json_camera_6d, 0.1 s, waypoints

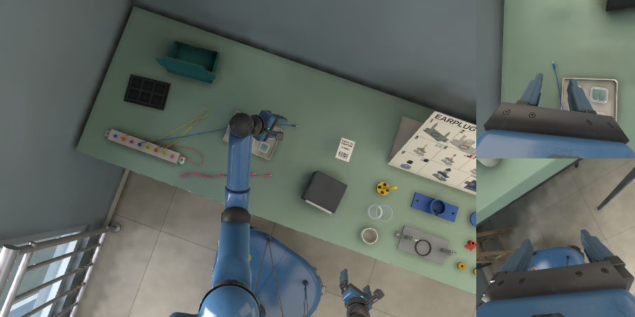R 432 454 1441, 22 -35 91, 80 59 4, 94. L 143 -113 1376, 60 -4 80, -45 81 38, 50. Base. Camera 2245, 0 -10 -99
{"right": {"position": [0.432, 0.454, 1.441], "rotation": [0.556, -0.724, -0.409, 0.803, 0.595, 0.039], "gripper": 0.094}, "left": {"position": [0.143, -0.113, 1.376], "rotation": [0.667, 0.581, -0.465, -0.446, 0.813, 0.375], "gripper": 0.050}, "base": [0.000, 0.000, 0.000]}

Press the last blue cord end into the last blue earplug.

{"right": {"position": [0.432, 0.454, 1.441], "rotation": [0.555, -0.725, -0.408, 0.805, 0.592, 0.043], "gripper": 0.094}, "left": {"position": [0.178, -0.122, 1.389], "rotation": [0.713, 0.201, -0.672, -0.133, 0.979, 0.153], "gripper": 0.050}, "base": [0.000, 0.000, 0.000]}
